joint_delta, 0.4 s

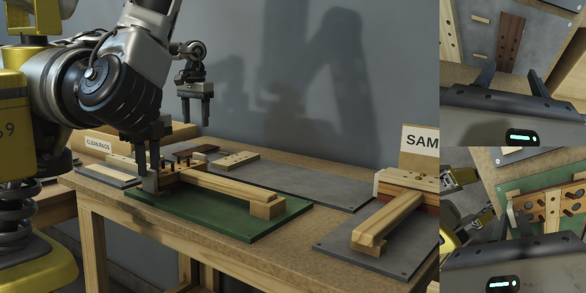R joints 145 -9 -132 124 141 -32 172, 267 3 929, 0 0 -100, 100 -2 0, 24. L joints 100 19 -106 48 -74 87 -151, 598 182 964, 0 0 -100, -1 100 0, 67. Torso joints 387. Base. Camera -303 -725 1220, 72 65 -26, 67 -75 -1

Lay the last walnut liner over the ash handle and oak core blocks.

R533577509528507448470500 L502512484571504472553500 B500500500
